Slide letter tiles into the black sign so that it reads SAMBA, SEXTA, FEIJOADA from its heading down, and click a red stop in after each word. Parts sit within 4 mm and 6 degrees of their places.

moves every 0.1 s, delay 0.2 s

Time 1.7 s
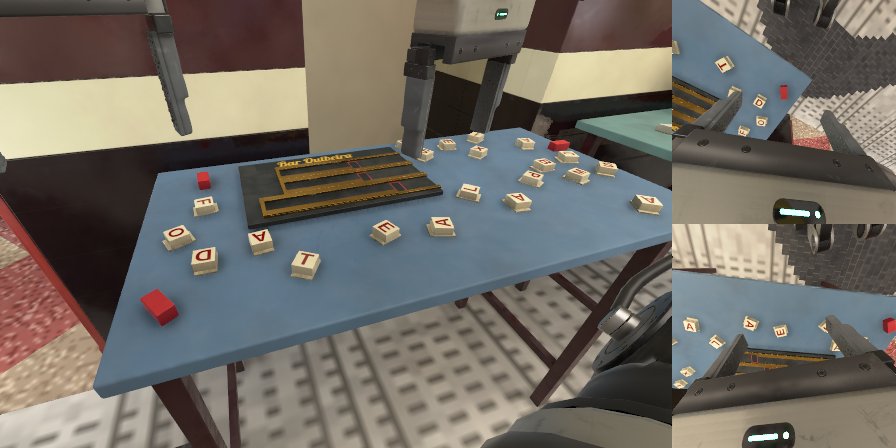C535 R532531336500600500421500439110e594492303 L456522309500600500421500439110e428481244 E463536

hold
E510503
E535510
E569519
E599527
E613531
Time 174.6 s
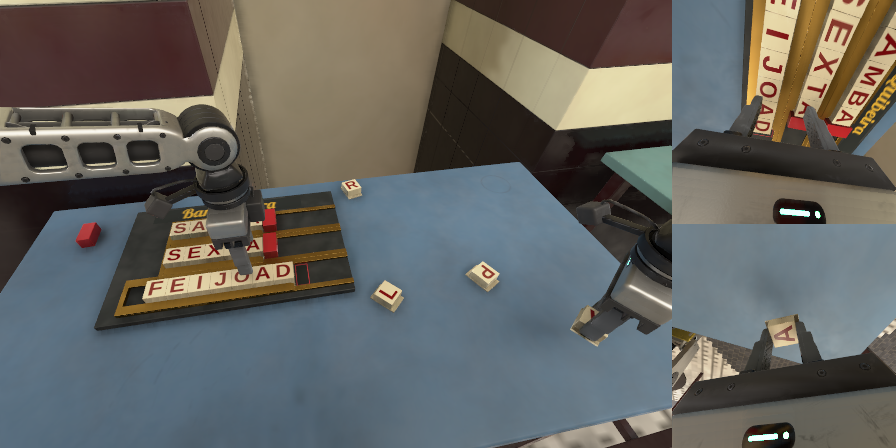C545 R586601304500600500576500565033e630532246 L460602335500600500482500598059e404531296 E500546

R439501518500539501500 L440500516
R439501518500539500500 L441500515
R438500518500539500500 L441500515500499501500
R438500518500539501500 L440501516e490498489
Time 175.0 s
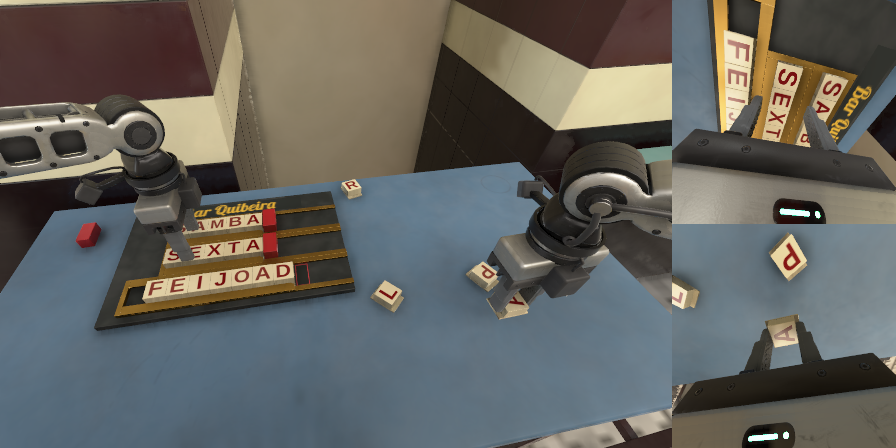C545 R560601312500600500599500514033e622538270 L434602341501600500481500598059e392531286 E500546

R439500518501539500500 L440500516500499500500
R439500518501539500500e448507540 L440499516
R438499518501539500500 L441500515
R439499518500538501500 L444501515
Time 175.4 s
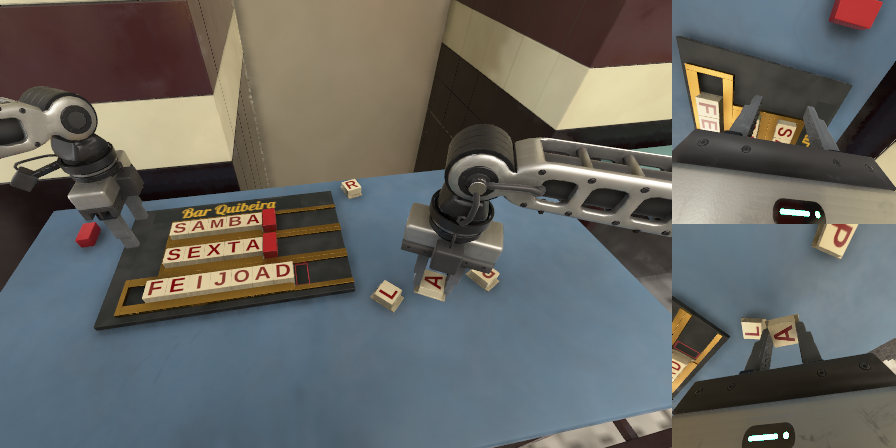C545 R533601319500600500591500458033e603544291 L409602348501600500479500598059e388531281 E500546

R439500518500538501500 L449501513500499501500
R442501517501537500500 L460500511
R447501515501534500500 L470500508
R458502513501527501500 L483500506
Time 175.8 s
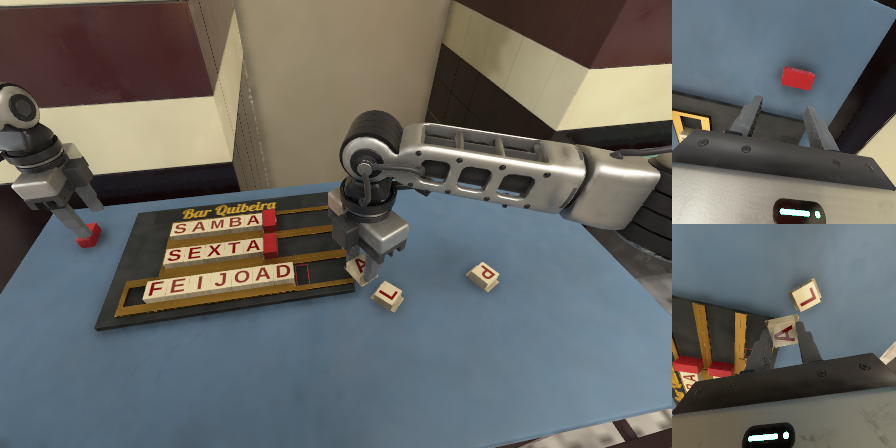C545 R507601327500600499554499416033e579547304 L385603353501600500478501598059e389533283 E500546

R469505510501520501500 L492500503
R482510506501512501500
R491514503500505500500
R497515501500502500500 L500500501
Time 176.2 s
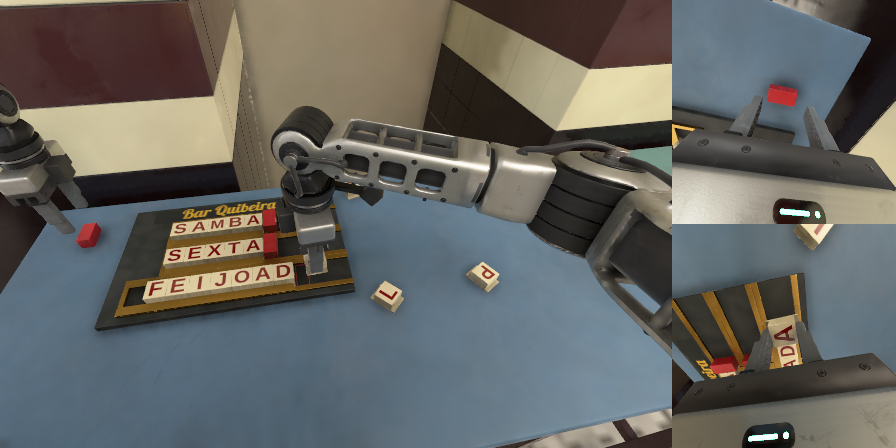C545 R491602332500600500521500402033e559548307 L379603355500600500478501598059e392535286 E500546

R500513500
R501508500 L500500500
hold
R500501500
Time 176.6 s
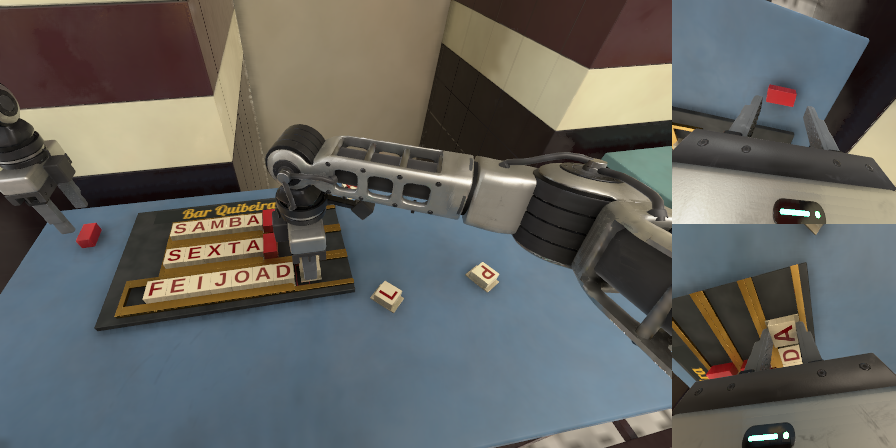C545 R489608332500600500517500402033e556551306 L379603356500600500478500598059e392535286 E500546

R500501500
hold
hold
hold
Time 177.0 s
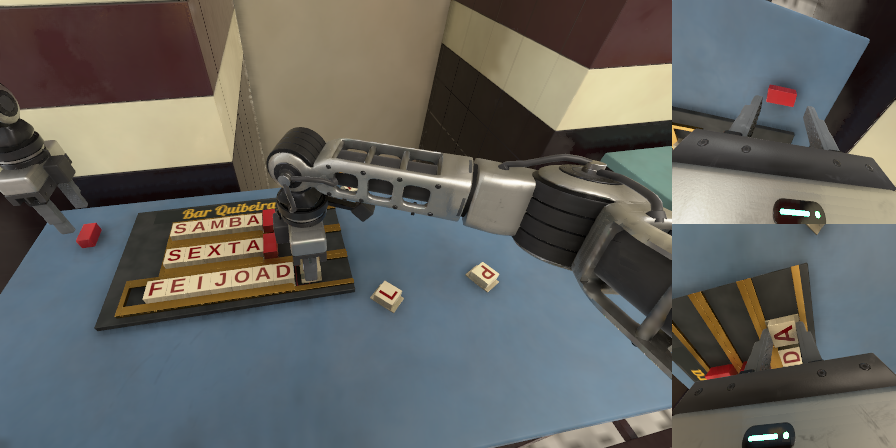C545 R489609332500600500518500402033e557552306 L379603355500600500478500598059e392535286 E500546

R500502500
R500504500
R500505500
R500505500
R500504500
hold
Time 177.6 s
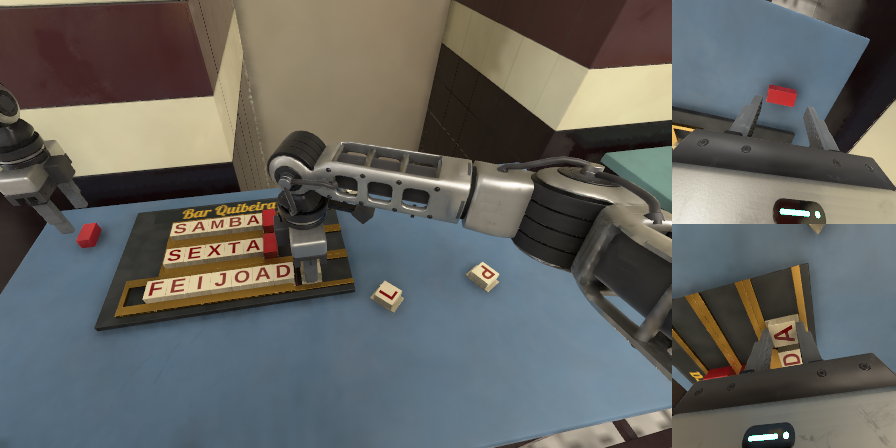C545 R489610332500600500518500402033e556552306 L379603355500600500478500598059e392535286 E500546

hold
R493502499
R486501497 L500502500
R480501496 L501511499500499500500
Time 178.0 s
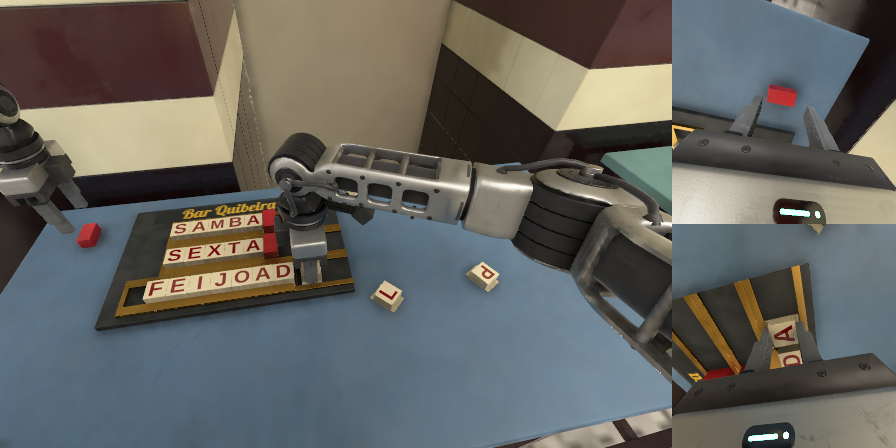C545 R489611332500600500518500402033e556552306 L379603355500600500478500598059e392535286 E500546

R479501496 L502520497
R481501497 L503524497
R486501498 L501522499
R492501499 L501515500
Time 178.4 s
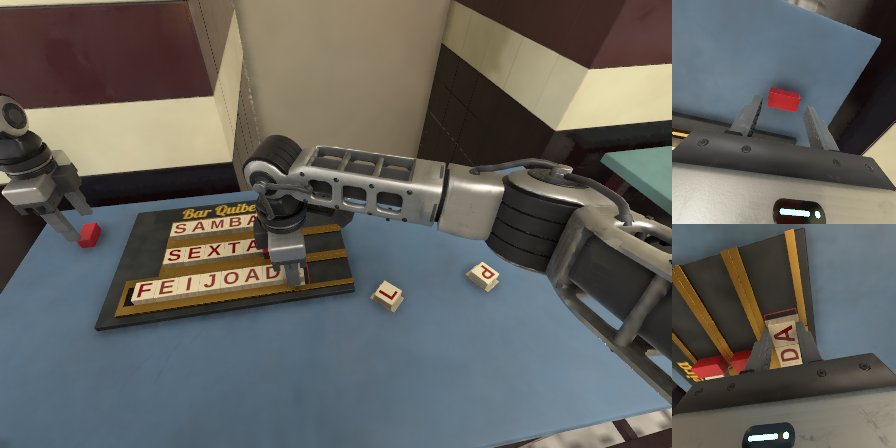C545 R481611331500600500518500402033e550552306 L379608355500600500478500597059e392537286 E500546

R496501499500500500515 L500507500500500500475
L500502500
hold
hold
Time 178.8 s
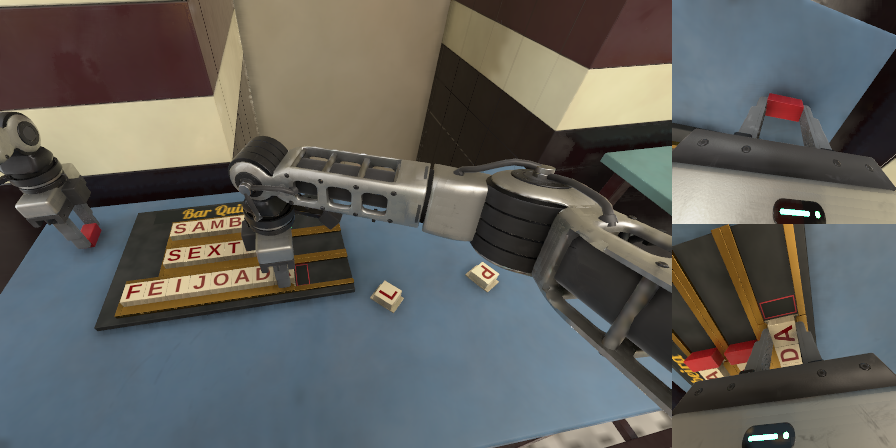C545 R478611330500600500518500402046e546552305 L379614354500600500478500597045e393540286 E500546

R501498501 L500498500
R501489501 L500489500e497491497
R502475499 L501478499e493486494
R509459494500497500500 L511473497e490484491
R520450488500495500500 L523476495e489486488
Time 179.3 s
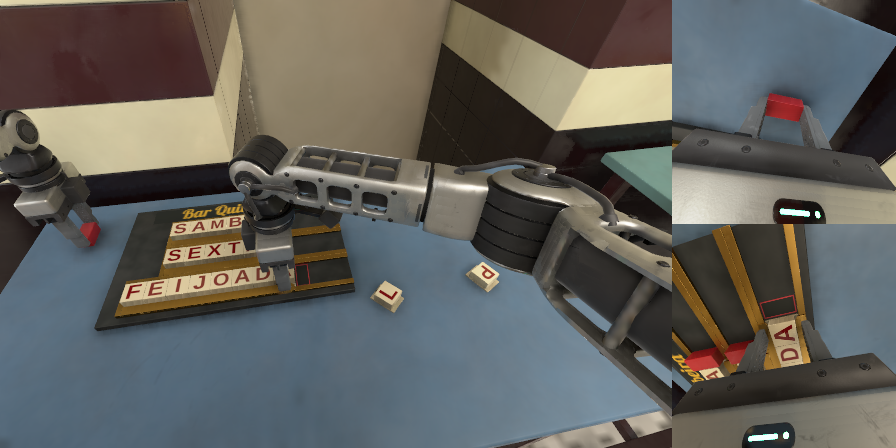C545 R478609330500600500518500402048e546551305 L380612354500600500478500597045e393538286 E500546

R536459480500492500500 L540482492e490486489
R549476473500489500500 L554489489
R556490468499487500500 L562494487500501499500
R558498466499486500500 L565498486
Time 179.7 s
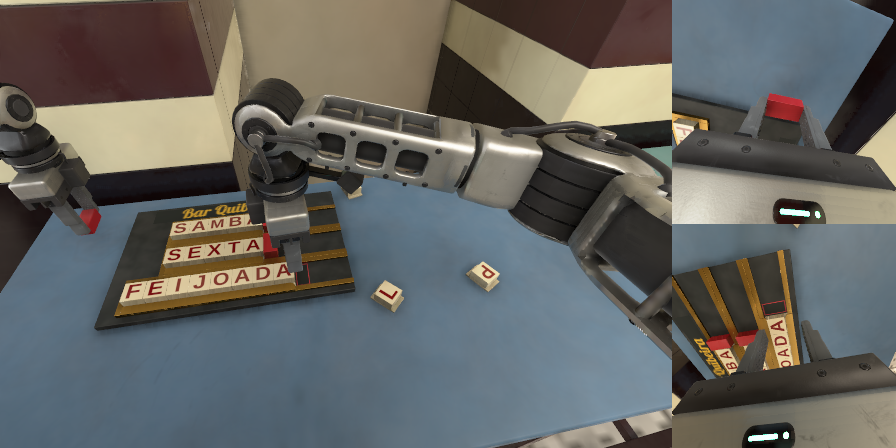C545 R487591325500600501525501403048e557544308 L389602352500600500478500597045e388532282 E500546

R559501466499486499500 L565500486500501499500e505496507
R558501466499487499500 L565500486
R555501468499487499500 L565500486500501500500
R551501470499488500500 L565500485
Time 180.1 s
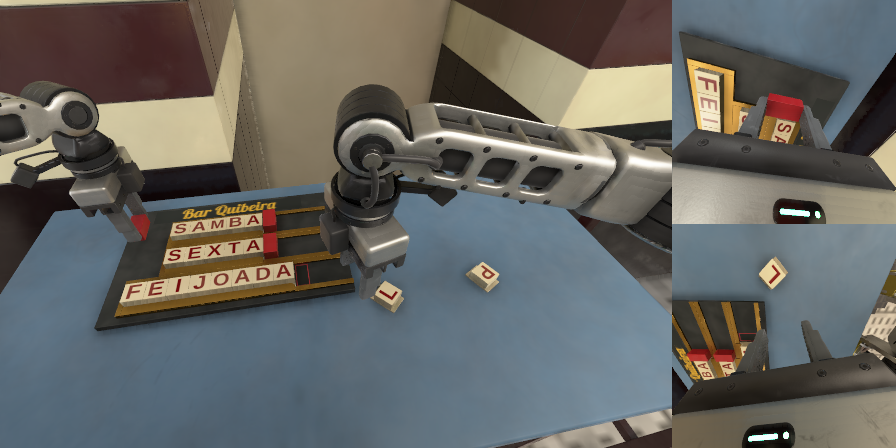C545 R511588312499600501543501410048e582545303 L416601347500600500479500598045e388530282 E500546

R541501476499490500500 L565500486e522500521
R530501482499493499500 L564500486499501499500e526498523
R518501490499496499500 L564501486e531499524
R509501495 L564501486500501500500e535501524
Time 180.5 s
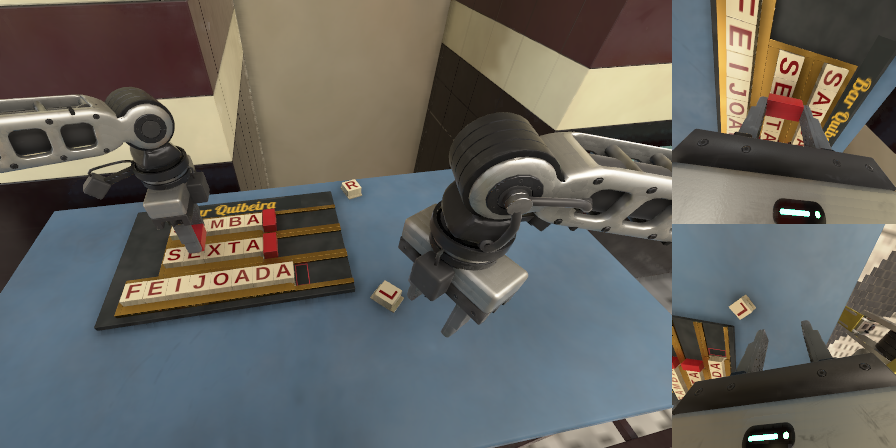C545 R532588300499600501558501418048e603544291 L444601341500600500480499598045e396530290 E500546

L561500487500501500500e537503522
R501500499 L556500488e536501519
L545503490500501499500
L533506493
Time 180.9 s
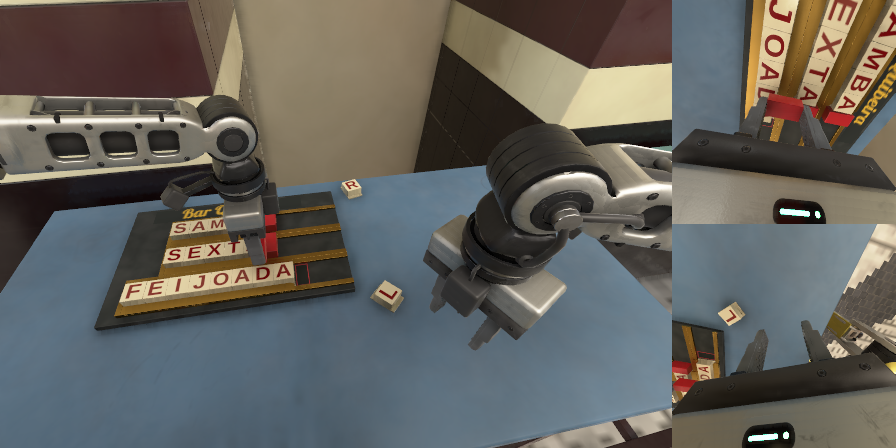C545 R537589297500600500561500420048e608544287 L471601335500600500481500598045e410530300 E500546

R500500500500499500500 L519510496
L509513498
L503514499
L500513500
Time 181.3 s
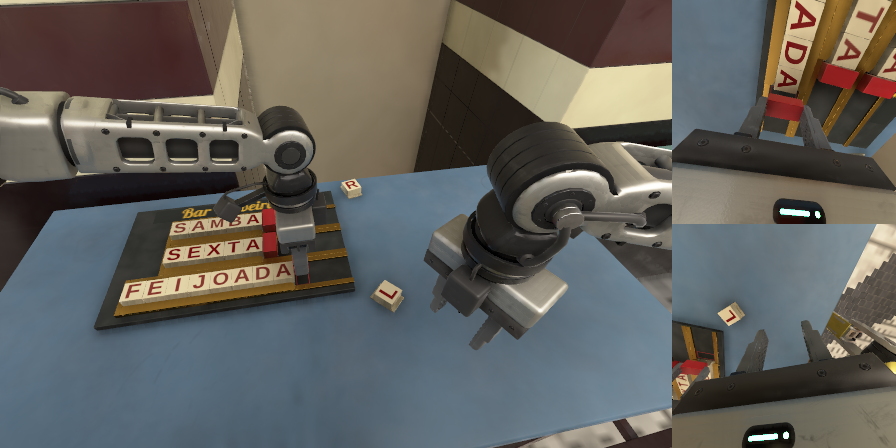C545 R537588297500600500561500421048e608543287 L486603332500600500482500598045e421532305 E500546

L499508501
L500504500
hold
hold
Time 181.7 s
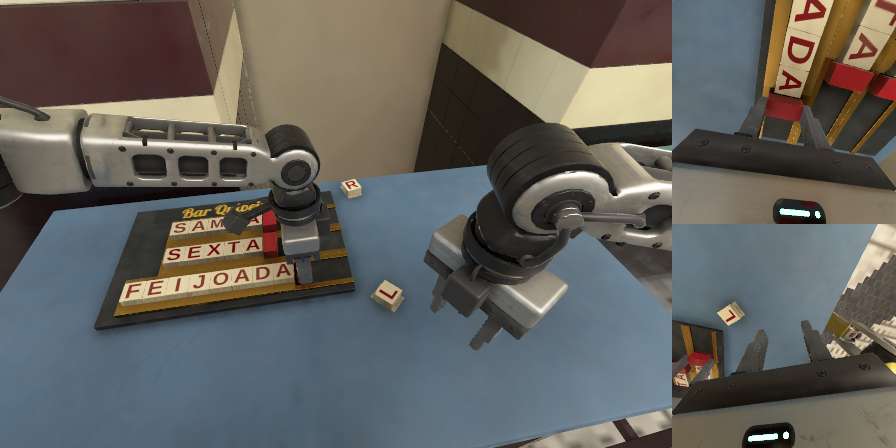C545 R537588297500600500561500421048e608544287 L487608332500600500482500598045e422535305 E500546

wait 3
L498501500
L496502500
L497504500
L499505500
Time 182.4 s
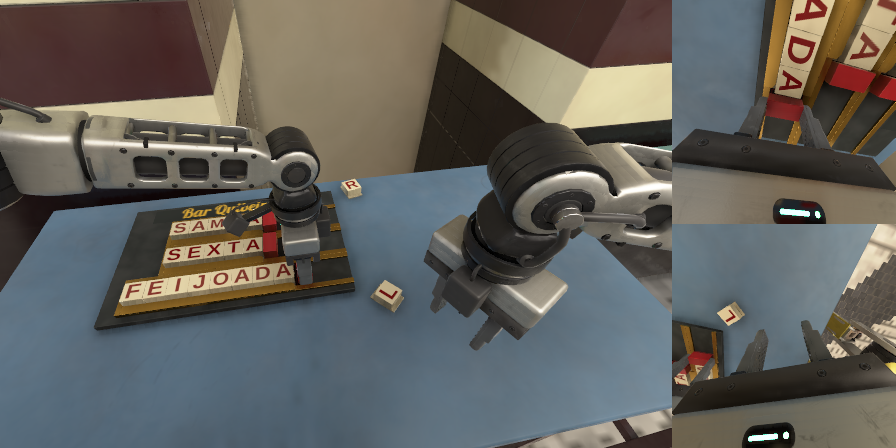C545 R537588297500600500561500421048e608544287 L487608332500600500482500598045e422535305 E500546

L500507500
L500508500
L500511500
L500513500
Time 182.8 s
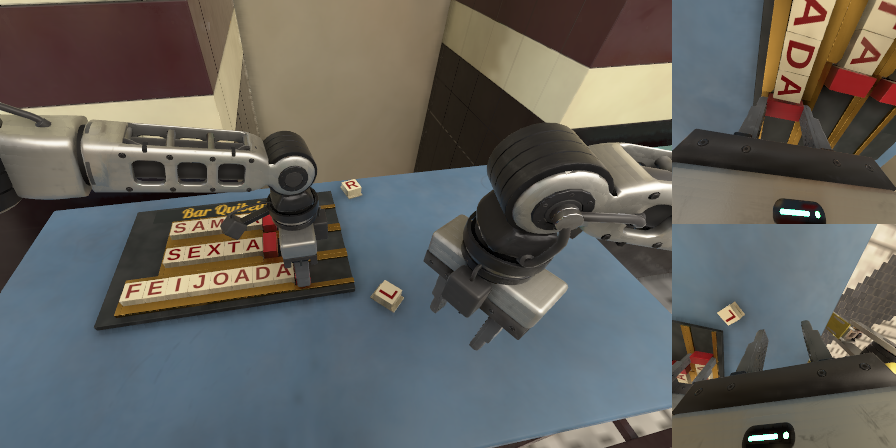C545 R537588297500600500561500421048e608544287 L486610332500600500482500598045e422536305 E500546

hold
L500512500
L500508500
L500505500
L500504500
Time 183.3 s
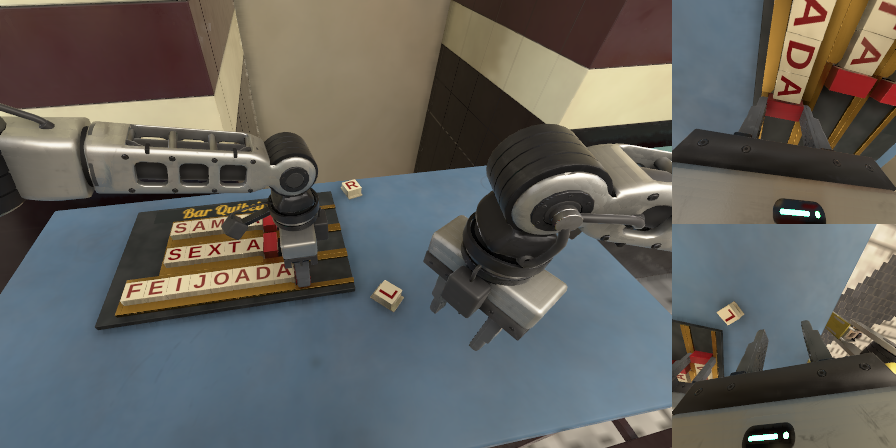C545 R537589297500600500561500421048e608544287 L486610332500600500482500598045e422536305 E500546

hold
hold
L500500500
L500497500
hold
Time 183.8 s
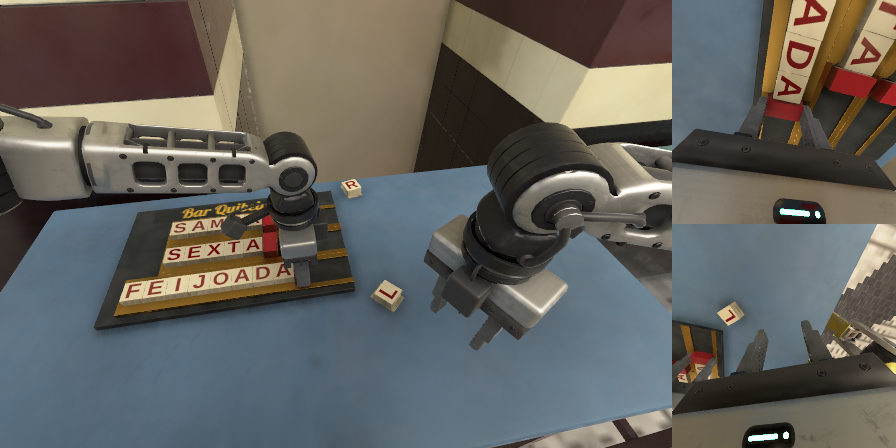C545 R537588297500600500561500421048e608544287 L486610332500600500482500598045e422536305 E500546

L500496500
hold
hold
hold
L500500500
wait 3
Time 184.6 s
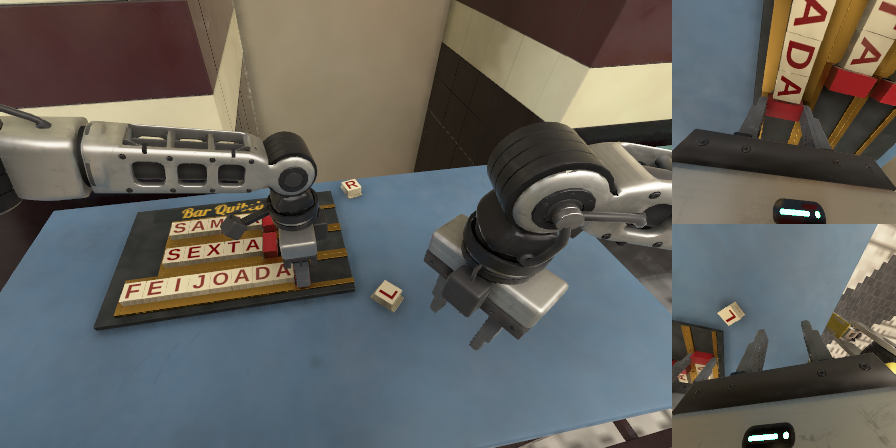C545 R537588297500600500561500421048e608543287 L486610332500600500482500598045e422536304 E500546

L500500499500500500514
hold
hold
L500500500
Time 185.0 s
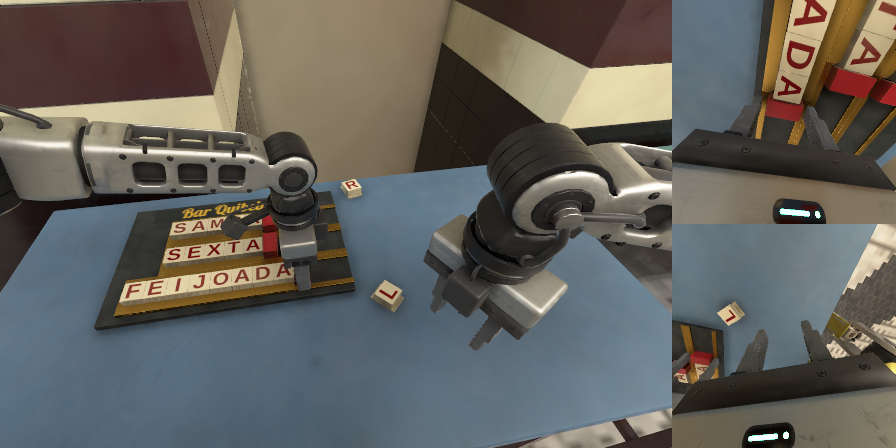C545 R537588297500600500561500421048e608544287 L486610332500600500482500598059e422536305 E500546

L500495500
L500483500
L496465499
L488440495
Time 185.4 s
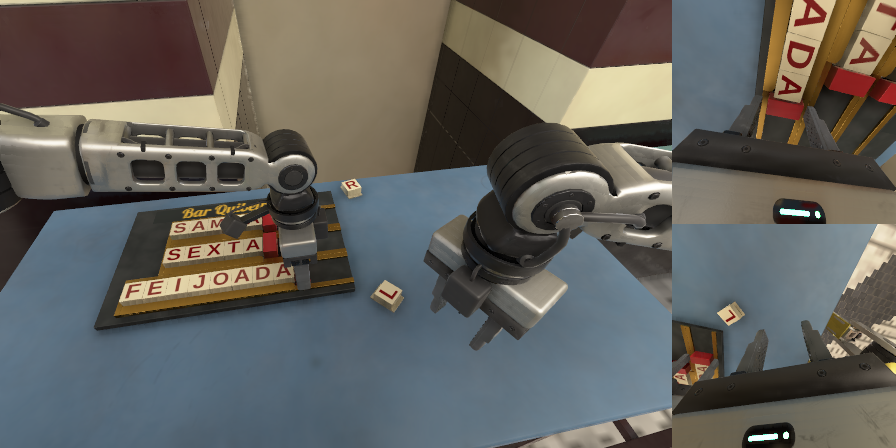C545 R537588297500600500561500421048e608544287 L486608331500600500482500598059e422536304 E500546

L477432488e471463487
L463451480
L453475475
L448491473
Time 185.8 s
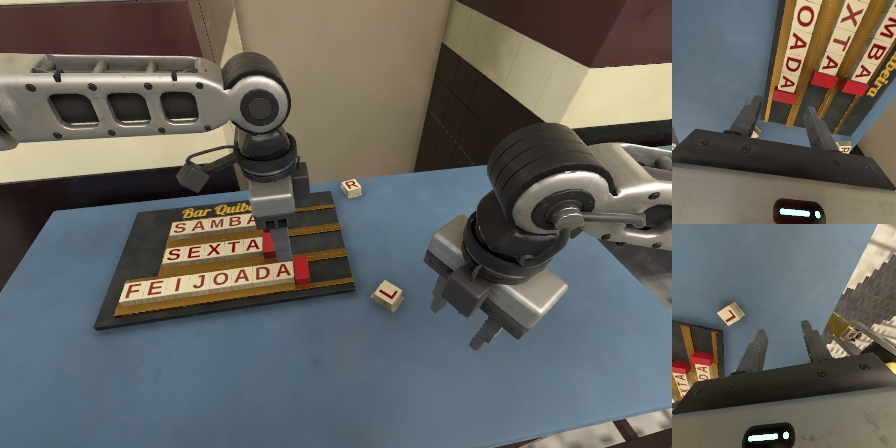C545 R537588297500600500561500421048e608543287 L479584328501600501482499598059e414525302 E500546

L446499472
L446501471
L446501471
L446501472e462505446
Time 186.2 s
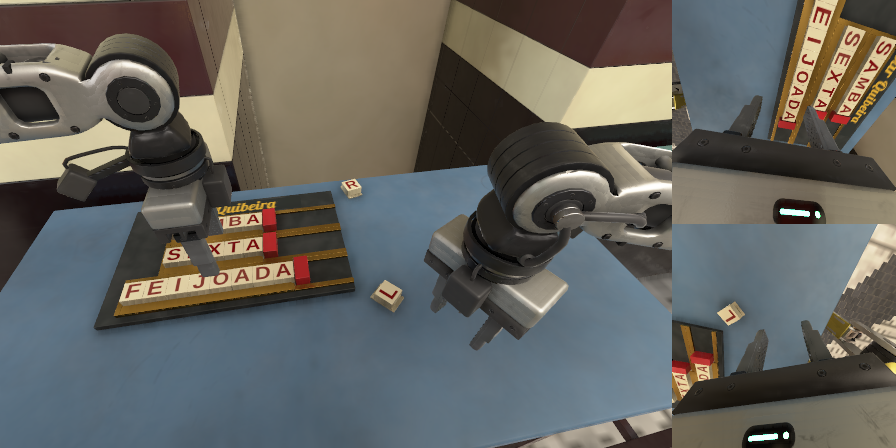C545 R537588297500600500561500421048e608543287 L457581316501600500482500598059e394522288 E500546

L447501472e467506442
L450501473e474508442
L456501476e481509446
L466501482e489507458
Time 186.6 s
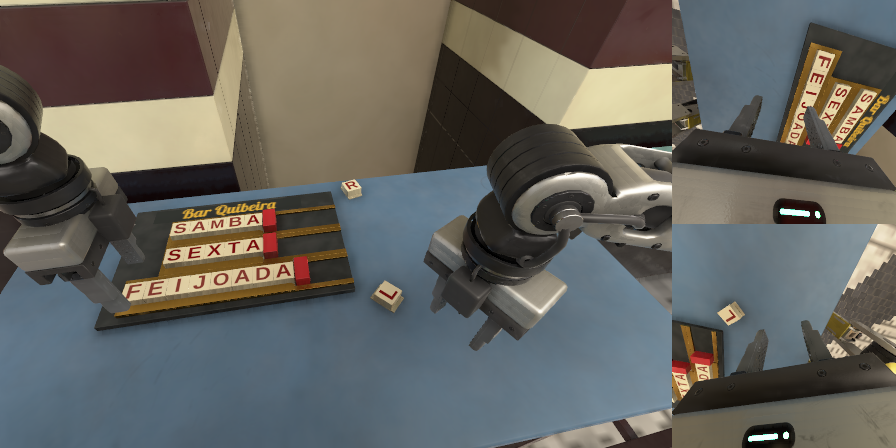C545 R537589297500600500561500421048e608544287 L435581304501600500482500598059e378525265 E500546

L477501487
L487500493
L494500497
L498500499
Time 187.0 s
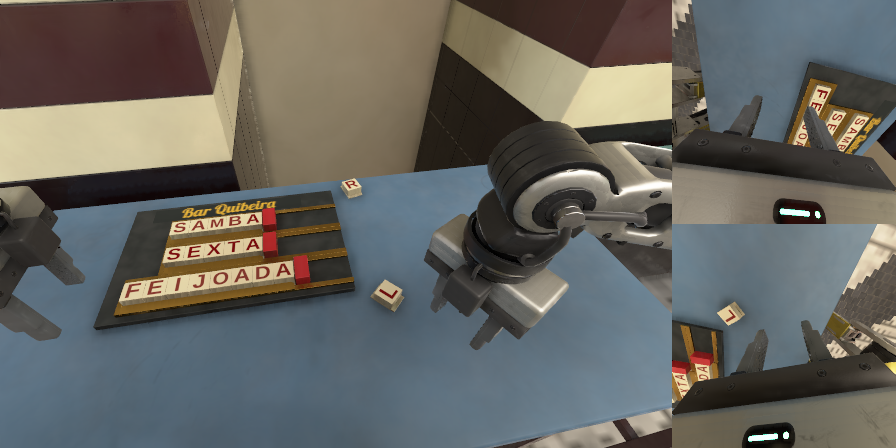C545 R537588297500600500561500421048e608543287 L422581297501600500482500598059e372528246 E500546

L499500500
hold
hold
hold
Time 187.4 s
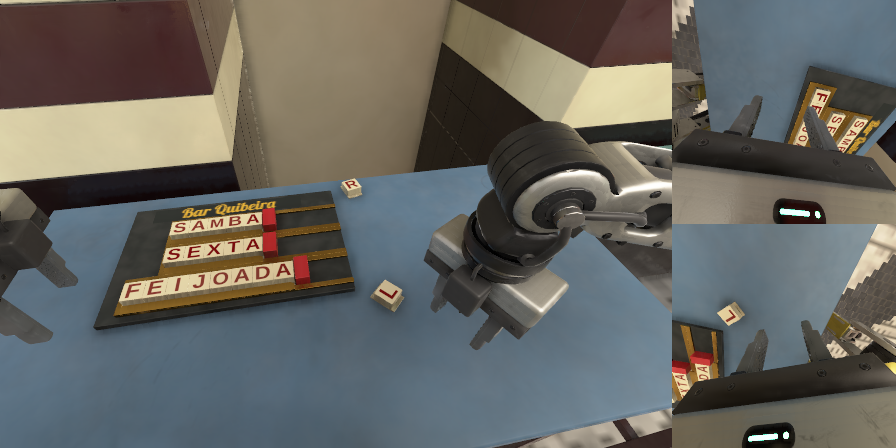C545 R537588297500600500561500421048e608543287 L421581297500600500482500598059e372528244 E500546

hold
hold
hold
hold
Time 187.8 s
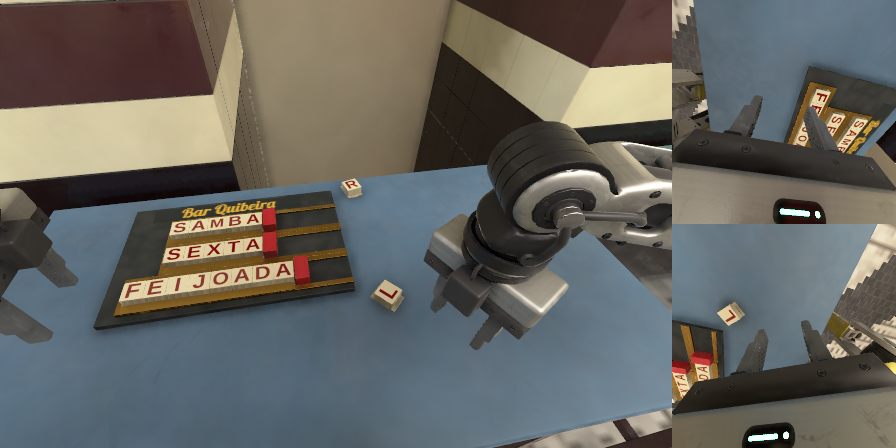C545 R537588297500600500561500421048e608543287 L421581297500600500482500598059e372528244 E500546

hold
hold
hold
hold
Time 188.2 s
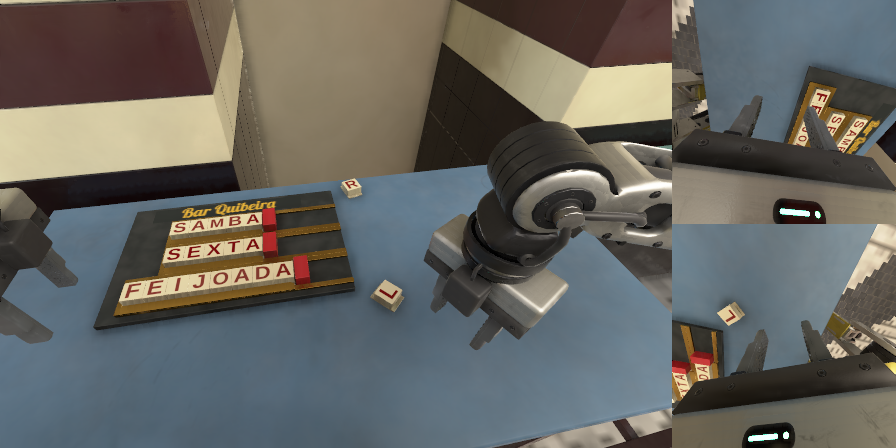C545 R537588297500600500561500421048e608543287 L421581297500600500482500598059e372528244 E500546

done
